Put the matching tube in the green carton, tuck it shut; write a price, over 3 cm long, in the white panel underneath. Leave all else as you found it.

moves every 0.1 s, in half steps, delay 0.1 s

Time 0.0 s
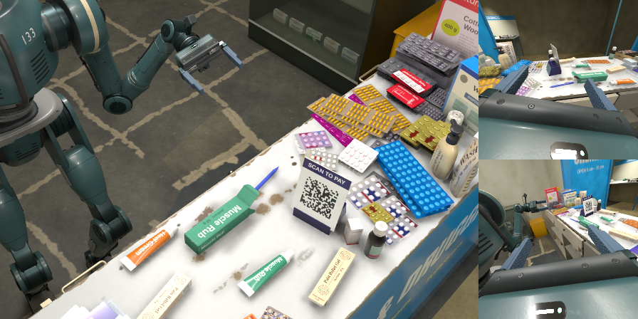C547 R381707441590507542543496410110e293762445 L499718519559507420421524444110e419774564

hold
B504502501
B513507503
B526513505
B539519507
B548523509
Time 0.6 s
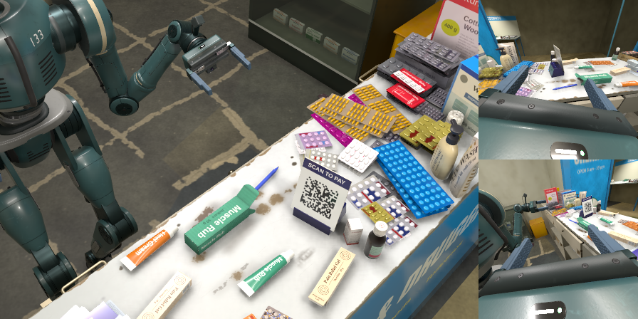C547 R392707437590507544544496410110e304762440 L508718517560507421422524442110e429774561

B553526511
B554527511
B552526510
B546523509
B536518507
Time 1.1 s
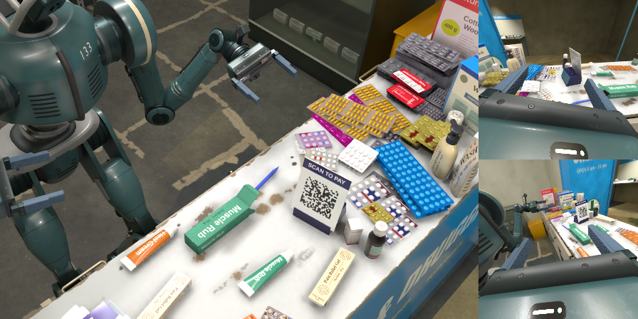C547 R422707428588508547547496412110e330762428 L535718512563507423424524440110e451774553

B524512505
B511506502
hold
hold
hold
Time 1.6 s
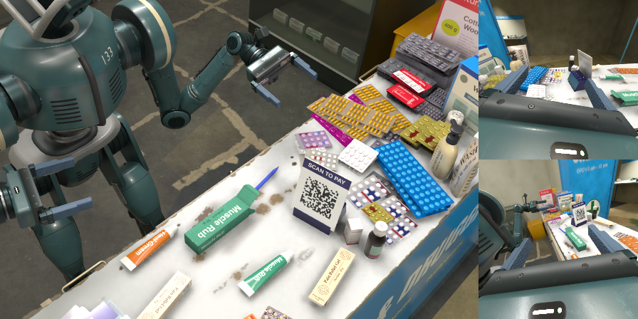C547 R432707425588507548548496412110e344762423 L544718510564507423424524439110e462774550

hold
hold
hold
R520512502497498507496 L525494495503494486500
R544524504491494512489 L553486487509488472496
R571538506486492520500 L580478478515482459500
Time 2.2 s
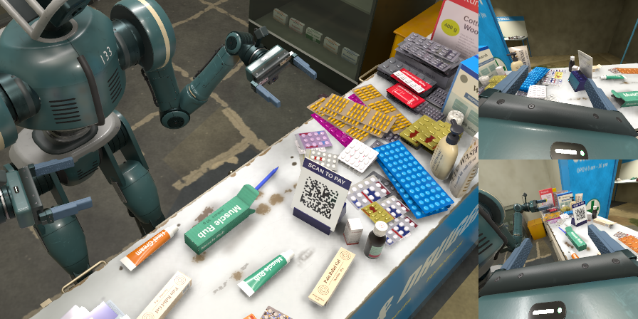C547 R433708425587509548549496413106e344761422 L546717510565505425426527438110e463774549

R587548509483490526493 L594470470523476449496
R594554509482490529500e573468431 L598464460531470439500
R594558509482490529493e588474445 L594458451540466434497
R591562508481490527500e590480460 L579450441545464431500
R588566508481490527494e590480472 L563444434548464432497
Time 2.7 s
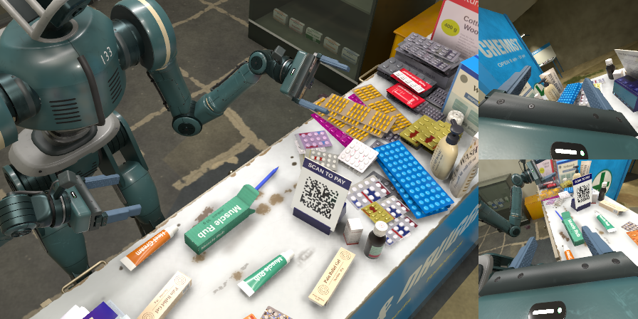C547 R455721428577536553558496419085e359754406 L570709501579487440465570438100e475772540

R586570507483490526500e590484483 L547440430551464433500
R584574508483490526494 L532434425552464432497
R581576507485490525500 L514432422551466433500
R579572507484490524497 L499428417551466433497
R564560506486492520500 L487428415548466432500
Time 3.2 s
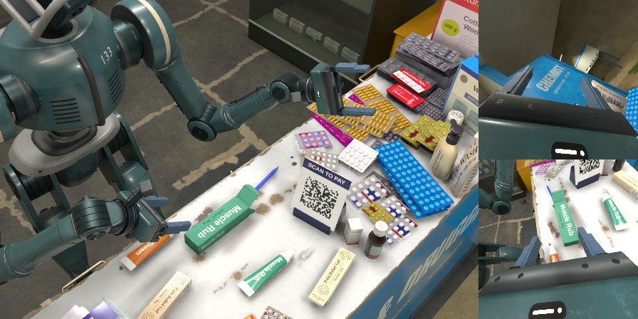C547 R478740430560561552566498425073e382749401 L581693482579460454533592478094e487767530

R545542506490494515500 L474430413546466433497
R523522503 L461434411543468432500
R507508500 L450436409542468430496
L441442409540468430500
L432448410537468429500
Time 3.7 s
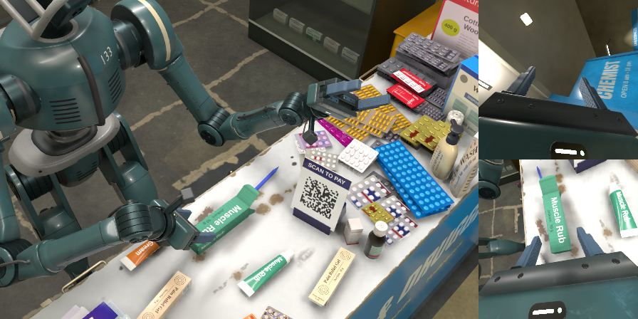C547 R488750431550571550570500429070e393746402 L572673456557433453582546534084e496758517

L425456410534470428500
L418464409530470426495
L414474411528472425500e508474463
L410484412527474424496
L407496414524476423500
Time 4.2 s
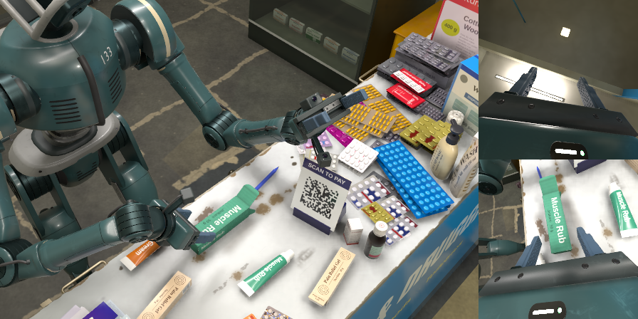C547 R488750431551570550570500429070e393746402 L554664434524421443578481560079e498753509

L404508417521478422500
L403522420519480419500
L406532424516482418494
L409546429514484415500
L413560433513488413500
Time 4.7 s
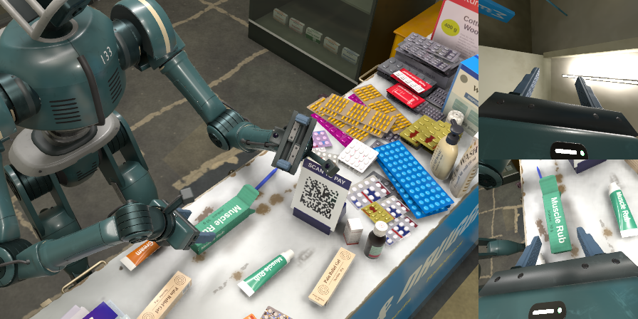C547 R488750431551570550570500429070e393746402 L526668409477435428522424561069e503744501

L423574441512492414500
L430584449511496412494
L439596457511500412500
L453606468512504411497
L469616479512508411500
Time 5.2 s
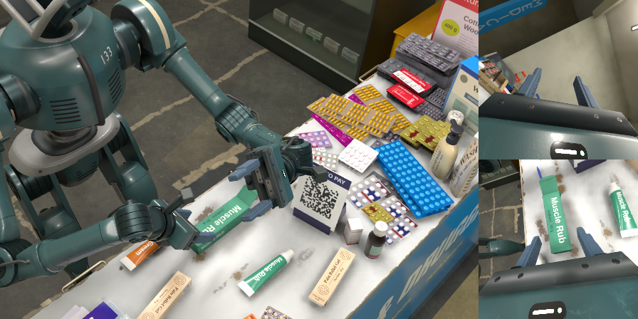C547 R488750431551570550570500429070e393746402 L509687396446472421461425553063e507736499

R500500500498500501500 L484618489512512411500
L503622501515518412500e516458488
L521620515517524415494
L537616531522528419500
L553610543524528423500
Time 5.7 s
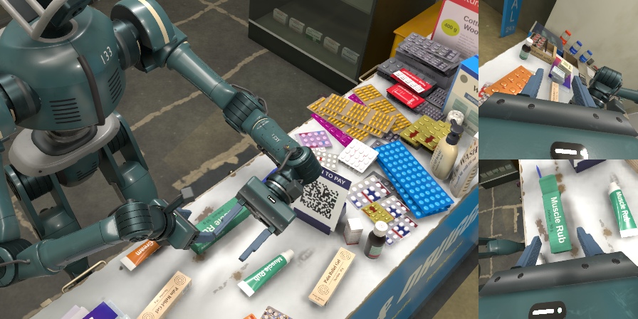C547 R488750431550571549570500429070e393746402 L506719395436532430423467555055e512726497

L566594552525530429500
L570576558527528440496
L567554558527524451500
L559538551524520462500
L541524538517514474500
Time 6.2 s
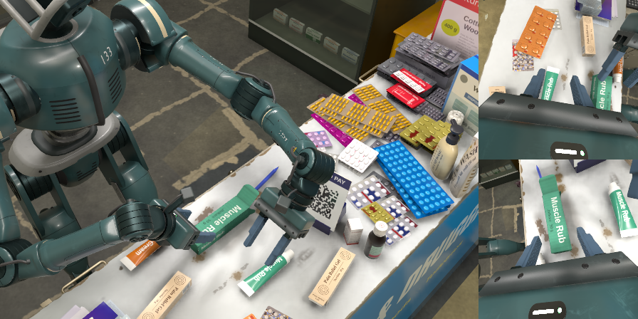C547 R488750431550571549570500429070e393746402 L523742409456580458429498570051e516715497

L526514524510510485500
L512506512505504492500
hold
hold
hold
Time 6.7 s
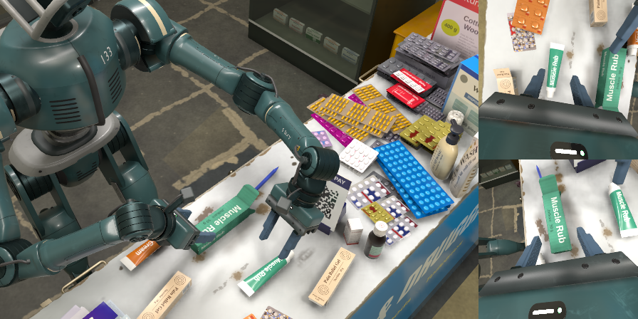C547 R488750431550571549570500429070e393746402 L529745415465588469434500576051e517712498

hold
hold
hold
L499500498
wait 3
R517516518500500500497 L508530502504498495497
R532534534500498500500 L516558504508494493500
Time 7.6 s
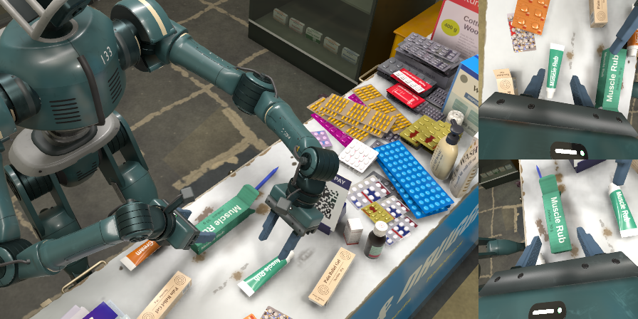C547 R488750431550571549570500428070e393746402 L529745414465588469434500575051e517712497

R539544542500498500497 L520572507508494493497
R537542539500498500497 L520566507507494491497
R532536534500498500497e525516530 L513550506
R527530530502500499497 L508534505502498499497
R523524526500500500497 L505518504
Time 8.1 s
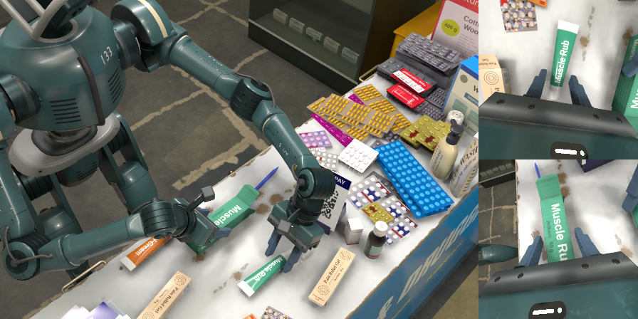C547 R498760441549571550571500430061e400749408 L533761416472592473431500572042e515716497

R517518518499500498497
R510508508
hold
R500500500 L500500500
R500500500500500500497 L500500500500500500497
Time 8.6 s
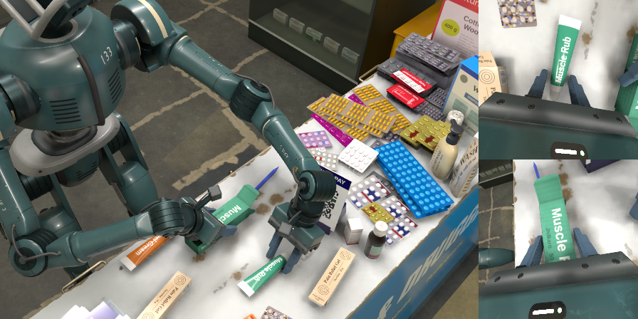C547 R501763445550571550571500430058e402751412 L534763416472592473431500572042e515717497

hold
R500500500500500500497 L500500500500500500497
L500500500500500500497
R500500500500500500497 L500500500500500500497
L500500500500500500497
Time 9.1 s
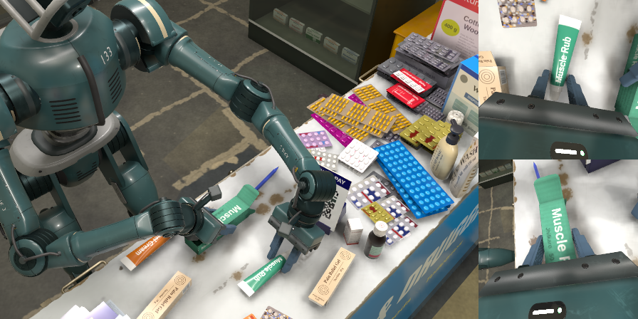C547 R501764445550571550571500430049e402751412 L534763416472592473431500572034e515717497

R500500500500500500497 L500500500500500500497
L500500500500500500497
R500500500500500500497 L500500500500500500497
L500500500500500500497
hold
L500500500500500500497
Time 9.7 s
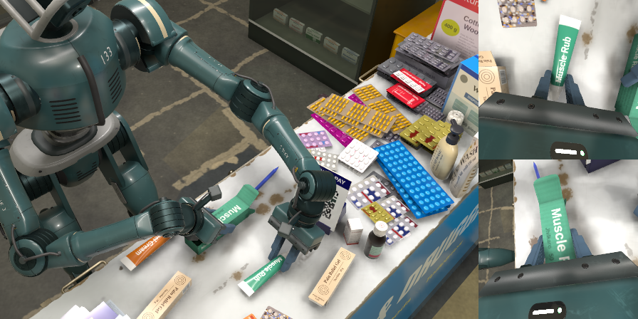C547 R501764445550571550571500430047e402751412 L534763416472592473431500572028e515717497

hold
L500500500500500500497
hold
L500500500500500500497
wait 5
L501500502
hold
hold
hold
R500478484 L500486504
R496458470502502499500 L501470509
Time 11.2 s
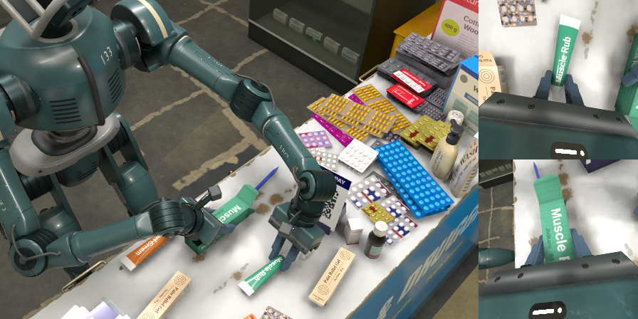C547 R501764445550571550571500430047e402751412 L534763416472592473431500572026e515717497

R485448467505502497500 L501450513499500498500
R473450479504500495500 L500440516
R463450492504500495500 L502434520
R453454503504502495500 L502434520
R449458507504502495500 L502434520
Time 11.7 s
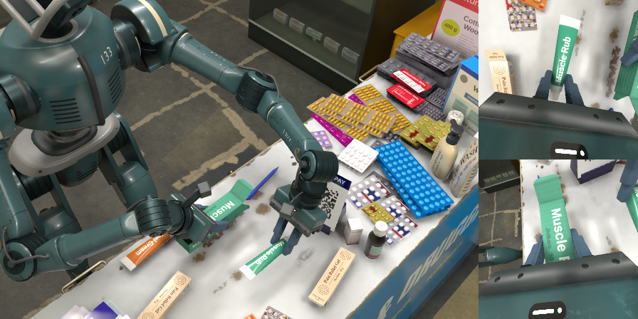C547 R494750439553567552570500429047e397748406 L534748421472592473431501572026e520712503

R450462509505500497500 L502434520
R469476507503500498500 L502434520502500499500
R490490503 L502436522
L503446536
R500500500 L501460553502500499500e516502539
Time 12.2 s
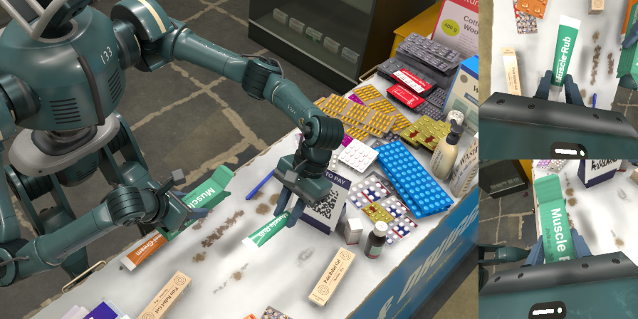C547 R486743440555564553570500428047e392749404 L535733425473592473431501572026e522706505

L501488572503500498500
L499514584503500498500
L500526591503500498500e521520594
L499528592505500497500e517508599
L497530593505498497500e511508596
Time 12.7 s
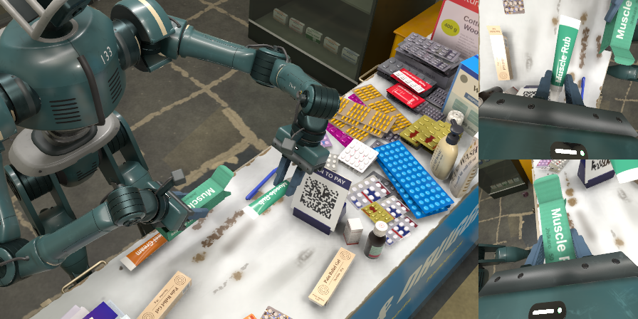C547 R486743440555564553570500428047e392749404 L535731447476594475430501572026e528710528

L493530590e503514591
L484524582502500499500e497510585
L469518570503500498500
L458512551
L453506535
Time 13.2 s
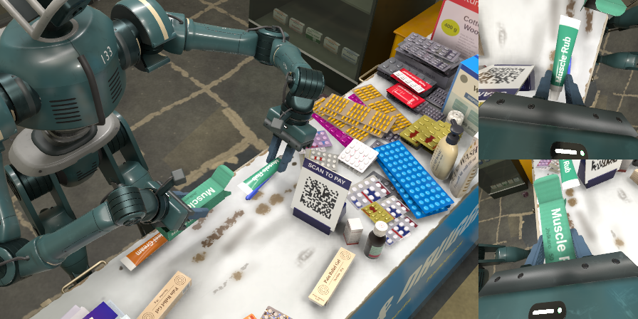C547 R486743440555564553570500428047e392748404 L531737467478595478430501571026e528712547

L459502522
L470500513
L485500506
hold
hold
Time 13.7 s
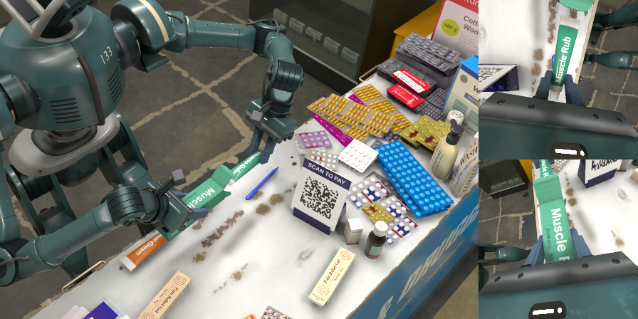C547 R486743440555564553570500428047e392748404 L522738473478595478430500571026e527712554

hold
hold
L496498493
L495498487500502500500
L488498479
L482498474
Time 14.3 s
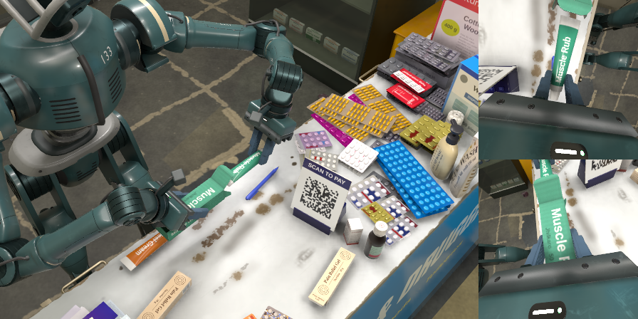C547 R486743440555565553570500428047e392748404 L521738471478595479430500572026e527712552

L476500472498500501500
L472502472
L469504472
L467504468
L462504464
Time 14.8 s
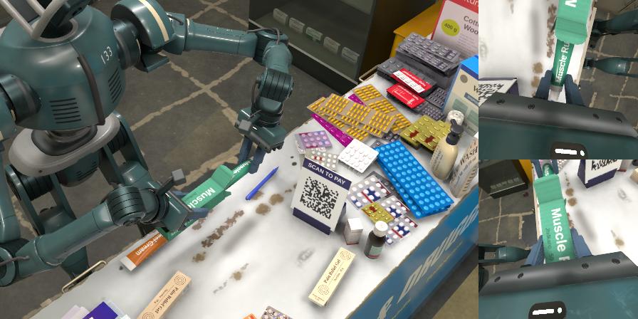C547 R486743440555565553570500428047e392748404 L515738464477595478430500572026e528714545

L459506462
L456506461
L459506462
L471506471
L483504482
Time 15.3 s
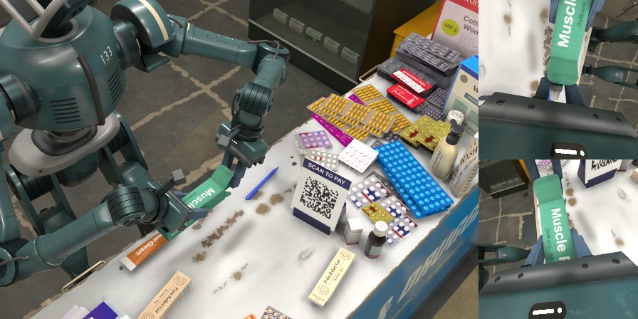C547 R486743440555565553570500428047e392748404 L504740454477595478431500572026e528716534

L493502492
hold
hold
hold
hold
L500500500500500500509
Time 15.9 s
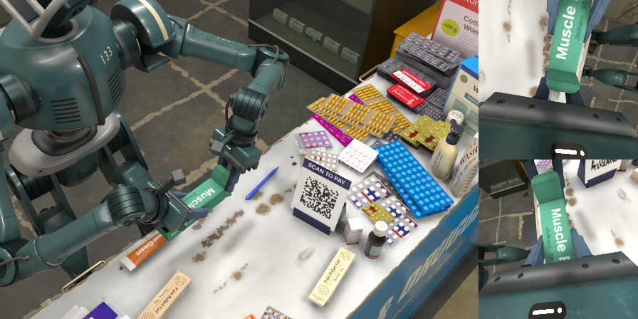C547 R486743440555565553570500428047e392748404 L502741451477595478430500572026e527716531

hold
hold
hold
L503500505496500505500
L514498515487500513500
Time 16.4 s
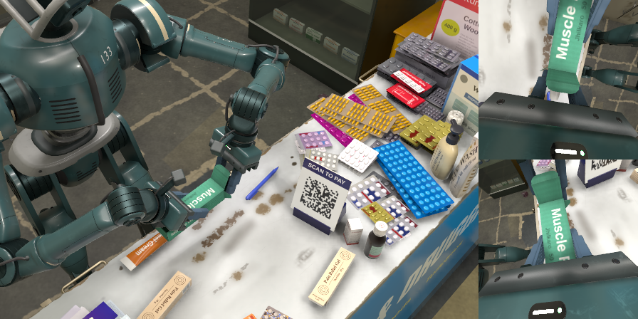C547 R486743440555565553570500428047e392748404 L502741451477595478431500572035e527716531

L523498523480500521500
L524500525478500525500
L523500523479498524500
L523498523479498524500
L524496525479500524500
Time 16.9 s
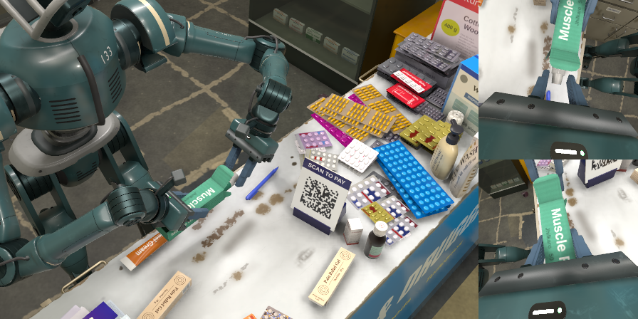C547 R486743440555565553570500428047e392748404 L508740457460583461430500571035e526720547

L524498525478500522500
L518498519482500517500
L509498511492500510500
hold
hold
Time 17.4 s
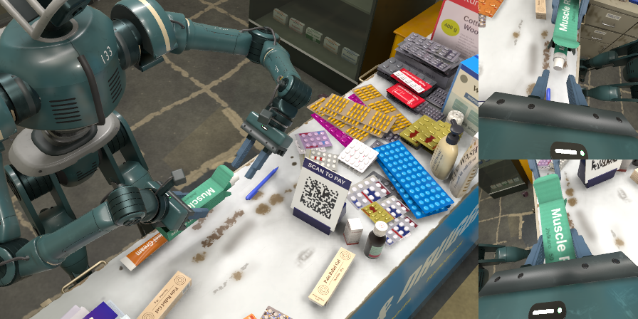C547 R486743440555565553570500428047e392748404 L512739462449570450430500572035e523721559

L500502500500500500465
hold
L500500500
hold
hold
